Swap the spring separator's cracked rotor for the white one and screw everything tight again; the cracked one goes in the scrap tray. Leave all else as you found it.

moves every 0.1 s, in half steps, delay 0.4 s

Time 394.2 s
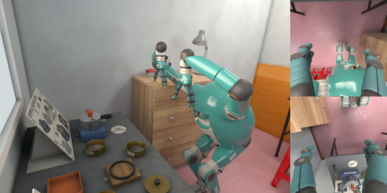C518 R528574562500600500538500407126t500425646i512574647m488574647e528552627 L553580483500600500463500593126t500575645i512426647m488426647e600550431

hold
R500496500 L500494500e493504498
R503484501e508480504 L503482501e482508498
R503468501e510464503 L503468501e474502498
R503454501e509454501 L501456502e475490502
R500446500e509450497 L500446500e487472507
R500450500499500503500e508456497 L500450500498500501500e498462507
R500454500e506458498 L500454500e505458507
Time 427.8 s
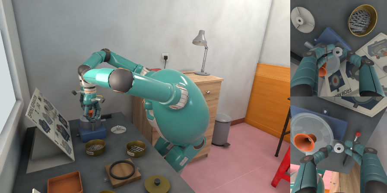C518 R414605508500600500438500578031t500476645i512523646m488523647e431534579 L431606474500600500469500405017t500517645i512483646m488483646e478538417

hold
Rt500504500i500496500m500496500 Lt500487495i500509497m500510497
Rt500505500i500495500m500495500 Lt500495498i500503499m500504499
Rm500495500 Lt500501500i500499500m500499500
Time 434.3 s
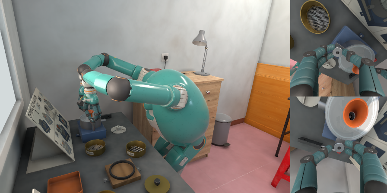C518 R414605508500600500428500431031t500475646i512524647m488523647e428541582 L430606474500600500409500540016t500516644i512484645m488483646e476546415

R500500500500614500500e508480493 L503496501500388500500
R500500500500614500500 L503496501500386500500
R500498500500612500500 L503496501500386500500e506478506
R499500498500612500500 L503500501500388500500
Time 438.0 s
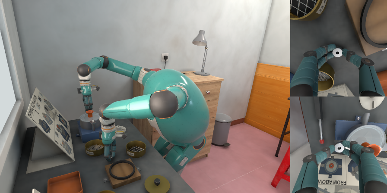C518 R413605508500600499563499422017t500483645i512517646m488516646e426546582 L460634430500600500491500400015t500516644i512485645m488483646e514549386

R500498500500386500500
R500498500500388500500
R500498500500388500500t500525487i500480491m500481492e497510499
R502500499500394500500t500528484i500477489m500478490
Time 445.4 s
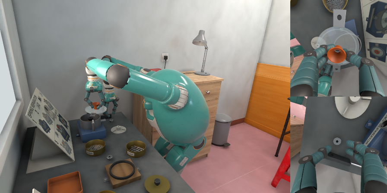C518 R444619526500600499432500426036t500473645i512526646m488526646e430546598 L435593485499600500400499503014t500515644i512484646m488483646e475536422

R449482414500614500500e498482416 L570576469501580497500
R447494415500614500500e501488417 L559582475501580497500
R453514425501608502500 L543586483499574498500
R462530439501592502500 L528582488500566500500
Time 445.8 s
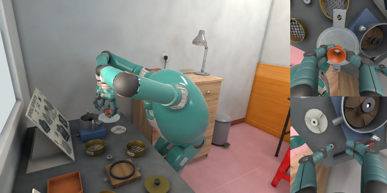C518 R436605512500600500400500502036t500473645i512526646m488526646e430537587 L454602477499600500419500559014t500515644i512484646m488483646e484541408

R477540466499554503500 L515568495500548500500
R492542488498520501500 L506550498500528500500
R500526500 L502532499500512500500
R503510501 L500518500500504500500
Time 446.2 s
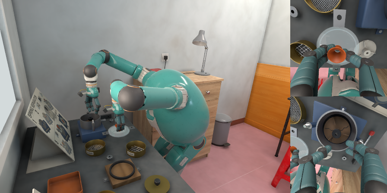C518 R425604495500600501434500575036t500473645i512526646m488526646e430535568 L466620471500600500464500593014t500515644i512484646m488483646e488551400

L500508500
hold
hold
hold
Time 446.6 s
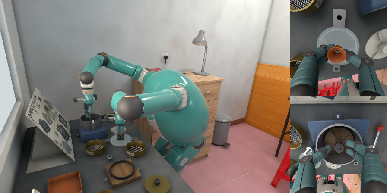C518 R422611490500600500454500589036t500473645i512526646m488526646e428539563 L468631470500600500488500599014t500515644i512484646m488483646e487559399

Rt500503500i500497500m500497500 Lt500479490i500520492m500520492
Rt500511500i500489500m500489500 Lt500492497i500507498m500507498
R498502501t500511500 Lt500501500i500499500m500499500
Rt500510500i500490500m500490500 Lt500502500i500498500m500498500
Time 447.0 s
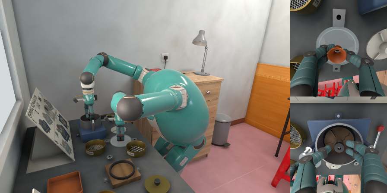C518 R422612490500600500454500589036t500473645i512526646m488526646e428539563 L468632470500600499489501599014t500515644i512484646m488483646e486560399

Rt500511496i500493498m500493498 Lt500502500i500497500m500497500
Rt500526486i500481492m500481492 Lt500503500i500496500m500496500
R500502500t500539473i500470484m500470484 Lt500513500i500486500m500487500
R500502500501494502500i500470484 Lt500515500i500482500m500485500
R498500501500456500500t500539473i500467483m500468483e498504501 Lt500512501i500482500
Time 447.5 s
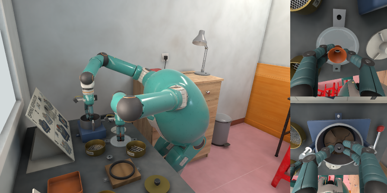C518 R422612490500600500454500589020t500481646i512518647m488518647e428539563 L468632470500600500489500599019t500518644i512482646m488482646e486560399

R499498503500414500500 L500500500i500486500
R498498501498392501500t500538474i500466482 L500492500i500496501m500499501
R498498501498386501500e493516505 L500478500i500503500
R497498499500384500500 L497458499i500506500
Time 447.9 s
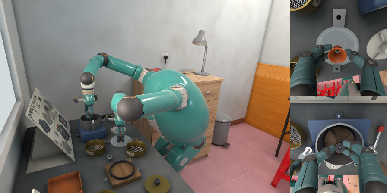C518 R423612490500600500452500588016t500484644i512517646m488516645e428539563 L468632470500600500489500599039t500528645i512472646m488472646e487560399

R497498499500384500500 L494442496i500505500m500501500e514462497
R497498499499386498500 L479430482e525456491
R497498499497386499500 L463422466e533460486
R499498496498386501500e497514503 L452422453e535468484
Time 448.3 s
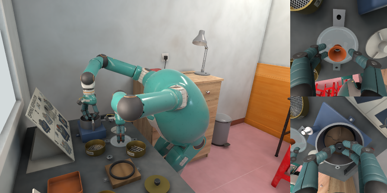C518 R423612491500600500407500536015t500484644i512517646m488515645e427542565 L469630470500600500489500599053t500534645i512462647m488466647e487558399

R499498496500386500500 L447428451e530474488
R499498496500386500500 L449436452
R499498496500386500500 L453446457
R501498496500386500500e497514497 L463458466
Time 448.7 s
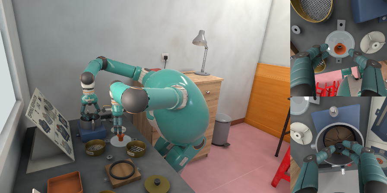C518 R422612491500600500411500455015t500484644i512517646m488515645e426546566 L464616467500600500489500599050t500534645i512466646m488467647e492550397

R501498496500386500500 L474472475
R501498497500386500500e497510499 L487486488
R503498497500386500500 L496494495
R503498497500386500500
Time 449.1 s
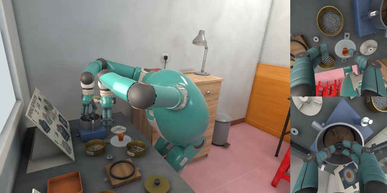C518 R422612492500600500472500404015t500484644i512518646m488515645e425550566 L454602457501600500489500599050t500534645i512467646m488467647e497546395

R503498497500386500500e498512494
R503498497500386500500
R504498499500386500500e499506496
R504498499500386500500t500538475i500465481m500471485
